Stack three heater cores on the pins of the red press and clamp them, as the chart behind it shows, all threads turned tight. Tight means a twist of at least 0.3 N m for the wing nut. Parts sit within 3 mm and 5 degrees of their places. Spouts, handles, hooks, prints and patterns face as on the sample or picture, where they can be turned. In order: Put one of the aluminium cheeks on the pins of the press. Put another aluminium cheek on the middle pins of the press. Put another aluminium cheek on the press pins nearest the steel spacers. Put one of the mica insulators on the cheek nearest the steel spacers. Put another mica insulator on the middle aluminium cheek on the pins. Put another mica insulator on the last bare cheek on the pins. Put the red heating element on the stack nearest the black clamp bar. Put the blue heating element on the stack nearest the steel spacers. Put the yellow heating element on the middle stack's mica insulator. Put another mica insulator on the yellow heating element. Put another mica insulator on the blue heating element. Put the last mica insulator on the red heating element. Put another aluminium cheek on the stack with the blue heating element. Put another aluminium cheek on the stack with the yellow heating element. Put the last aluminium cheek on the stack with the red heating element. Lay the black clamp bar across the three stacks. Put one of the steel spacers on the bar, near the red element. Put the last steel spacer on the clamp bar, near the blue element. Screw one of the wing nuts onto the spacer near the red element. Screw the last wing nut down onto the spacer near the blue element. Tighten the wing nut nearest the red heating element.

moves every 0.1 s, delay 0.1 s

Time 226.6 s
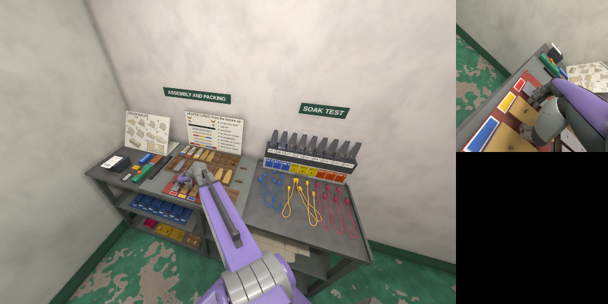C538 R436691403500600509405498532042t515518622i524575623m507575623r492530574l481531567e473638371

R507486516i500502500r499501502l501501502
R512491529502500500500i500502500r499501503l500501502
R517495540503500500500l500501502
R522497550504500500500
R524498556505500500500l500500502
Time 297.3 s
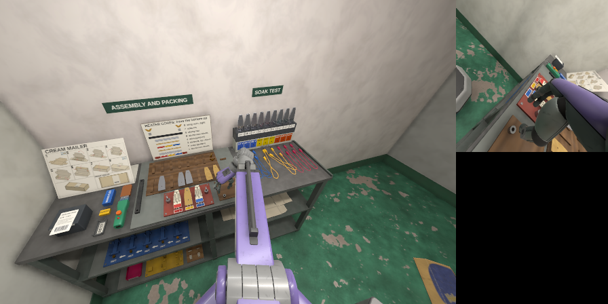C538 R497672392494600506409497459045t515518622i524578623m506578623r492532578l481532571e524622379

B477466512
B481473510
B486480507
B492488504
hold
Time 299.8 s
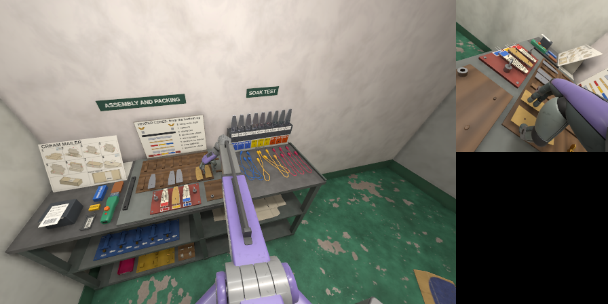C538 R469685439500600494403498476045t515518622i524578623m506578623r492532578l481532571e498633428

R498507504
R500506499
R500506499
hold
hold
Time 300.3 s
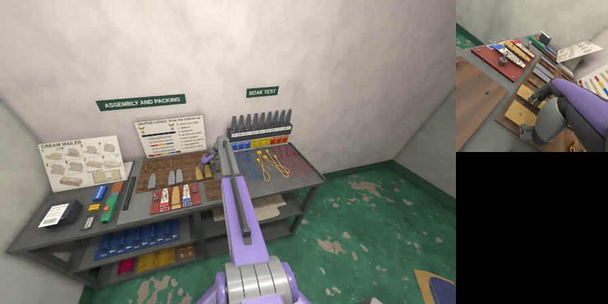C538 R468688441500600494403498476045t515518622i524578623m506578623r492532578l481532571e497636429

R501499499
hold
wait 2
R501504499
R501509499
R501512499
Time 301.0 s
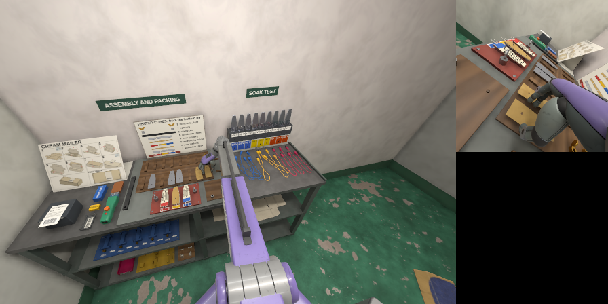C538 R468690441500600494403498476045t515518622i524578623m506578623r492532578l481532571e497637429

R500509499
R500505499
hold
R501500500
Rt500503500i500496500m500497500
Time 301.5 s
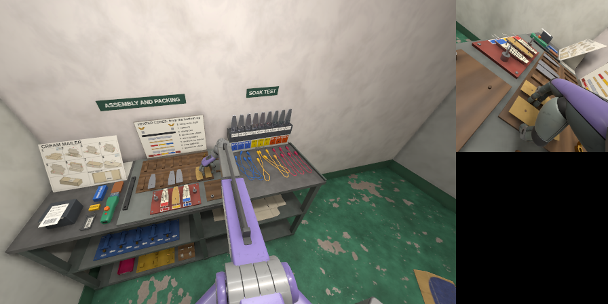C538 R468693440500600494403498476045t515518622i524578623m506578623r492532578l481532571e497640429

Ri500498500m500499500r500499499l501500499
R500499499t500503500m500499500r500499497l501500498
Rt500503500i500499500m500499500r500499496l501500497
hold
hold
Rt500503500i500498500m500498500r500500498l501500499
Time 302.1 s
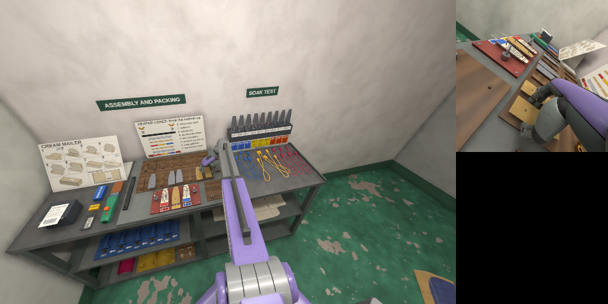C538 R468693441500600494403498476040t515521622i524575623m506576623r492531575l482532567e497640429

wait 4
Rt500502500r499500500l500500501
R500498499r499500501
R500495499m500499500l500500502
R500492500t500502499r500500501
R501490500
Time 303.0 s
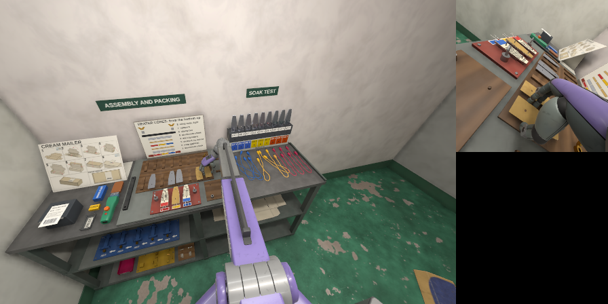C538 R468692440500600494403498476040t515520623i524575623m506575623r491531575l482531568e497640429

R501490499
R501492499
Rl501501501
Rr500500501
hold
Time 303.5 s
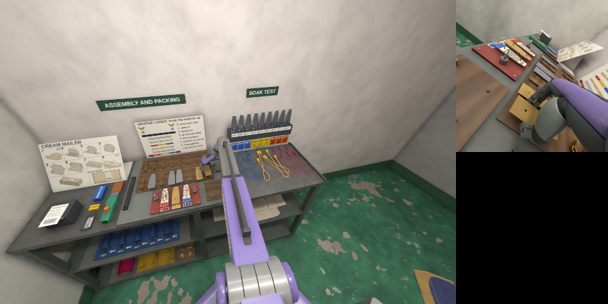C538 R468689441500600494403498476040t515521622i524575623m506575623r491531576l482532568e498637429

hold
R500491499
R499482497
R496474492
R491473484501500501500
R485478471
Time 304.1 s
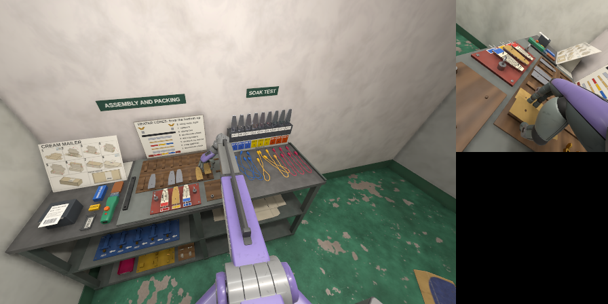C538 R467683439500600495403498476040t515520622i524575623m506575623r492531577l482532569e497632428

R479486459501501501500
R474493451501501500500
R472497448502501500500
R471499447502500501500
R471500447
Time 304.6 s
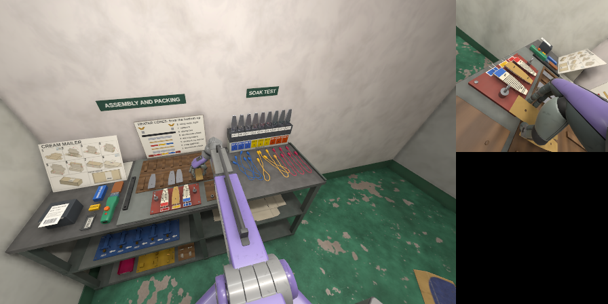C538 R456678419499600498403499478040t515520622i524575623m506575623r492531577l482532569e489627408

R472501448501500501500
R474503450501501501500
R478508458
R484513469501500501500
R491515482
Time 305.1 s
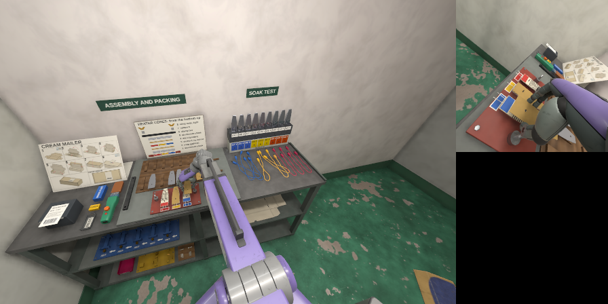C539 R441683395498600500403498477040t515521622i524575623m506575623r492531577l482532569e477631383

R496513492
R499510498
R500507500
R501505500
R501504500
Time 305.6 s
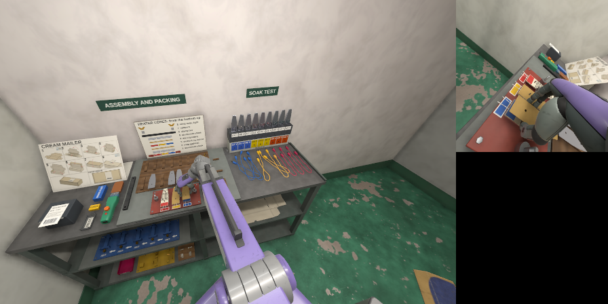C538 R441686393498600500403498478040t515521622i524575623m506575623r492531577l482532569e477633379

R501503500
hold
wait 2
R501501499
R501503500
R501504500
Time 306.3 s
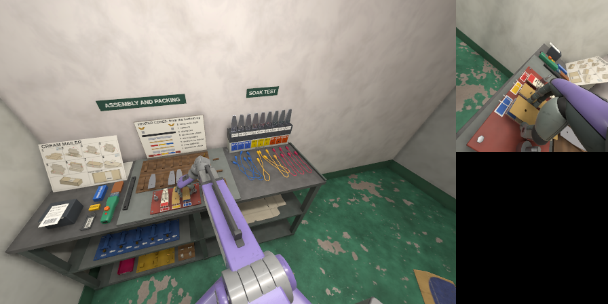C538 R441687393498600500403498478040t515520622i524575623m506575623r492531577l482532569e477634379

R500503500
R500502499
R500503500
R501504500
R501505500
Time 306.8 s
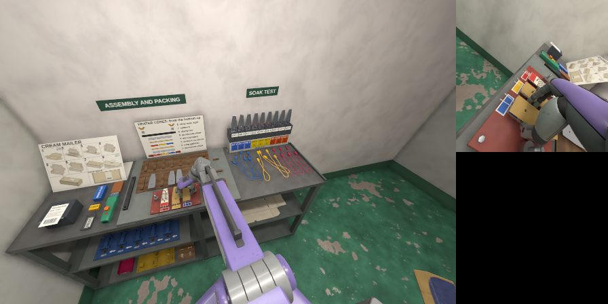C538 R441689393498600500403498478040t515521622i524575623m506575623r492531577l482532569e477636380

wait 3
Rt500501500i500499500
Ri500499500m500499500
R501500500t500499500i500501500m500501500
hold
Rt500499500i500502500m500502500
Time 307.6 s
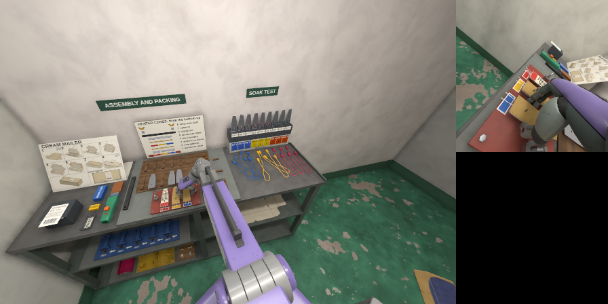C538 R441690393498600500403498478041t515520622i524575623m506576623r492531577l482532569e477637380

Rt500499500
Rt500498500i500503500m500502500l500500501
Rr500500501
Ri500501500l500500502
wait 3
R500498499
R500492499
R500485500
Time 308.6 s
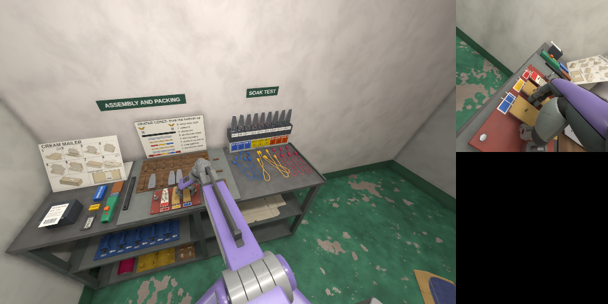C538 R441690393498600500403498478046t515518622i524578623m506578623r492531578l482532570e477636379

R501480500
R501478500
R501479501
R502482505
R505489515
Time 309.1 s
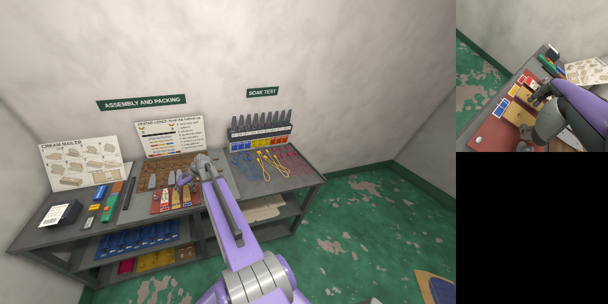C538 R441682393498600500403498478046t515518622i524578623m506578623r492531578l482532570e478630379

R508495526499500500500
R511501539498499500500
R513505548498498499500
R516508554498498499500
R516509556498498499500
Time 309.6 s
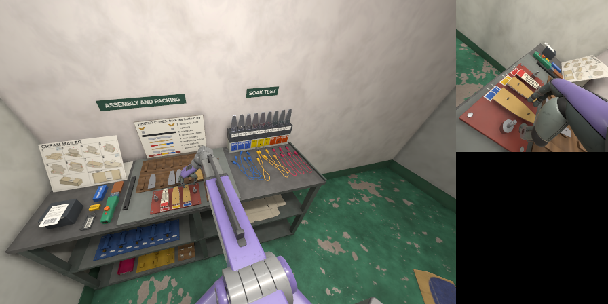C539 R444683408498600498403498475046t515518622i524578623m506578623r492531578l482532570e478633399

R516508554498498500500
R514508550
R512508540499499500500
R509508529
R505508516
